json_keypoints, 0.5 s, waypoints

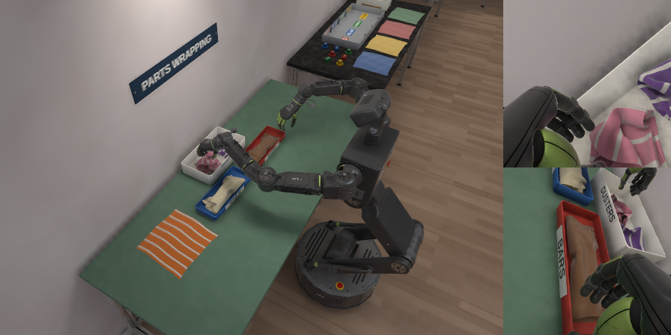R 495 -169 112, 1 0 -100, 51 86 1, 42, tips 15 18 124, 21 75 125, 4 75 125, -13 76 122, -28 78 109. L 744 221 100, 12 0 -99, -99 6 -12, 36, tips 15 -21 124, 21 -72 126, 4 -72 125, -12 -73 121, -27 -74 109. Base. Camera -155 1221 1407, 37 -58 -73, -85 -53 -1
{"right": {"points": [493.7, -169.4, 232.3, 479.0, -195.8, 112.1, 510.2, -142.6, 112.4], "thumb": [15.0, 18.3, 124.4], "index": [21.2, 74.9, 125.3], "middle": [3.9, 74.9, 125.3], "ring": [-12.6, 75.6, 121.6], "little": [-27.9, 77.5, 109.1]}, "left": {"points": [729.5, 221.8, 219.4, 716.0, 223.1, 96.9, 771.6, 219.9, 103.6], "thumb": [15.0, -21.0, 124.5], "index": [20.9, -72.3, 125.5], "middle": [3.7, -72.1, 125.1], "ring": [-12.2, -72.7, 121.2], "little": [-27.3, -74.3, 109.4]}, "base": [0.0, 0.0, 0.000]}

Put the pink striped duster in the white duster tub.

{"right": {"points": [493.5, -169.8, 232.2, 478.8, -196.2, 112.1, 510.1, -142.7, 112.4], "thumb": [15.0, 17.4, 124.0], "index": [20.9, 75.8, 125.4], "middle": [3.9, 75.6, 125.9], "ring": [-12.9, 76.2, 121.5], "little": [-27.9, 77.7, 109.1]}, "left": {"points": [732.8, 226.7, 172.2, 719.2, 228.1, 49.7, 774.8, 225.3, 56.4], "thumb": [15.1, -21.1, 124.5], "index": [21.4, -72.1, 125.8], "middle": [3.7, -72.6, 125.2], "ring": [-12.6, -72.0, 121.7], "little": [-27.4, -74.6, 108.7]}, "base": [0.0, -0.1, 0.000]}
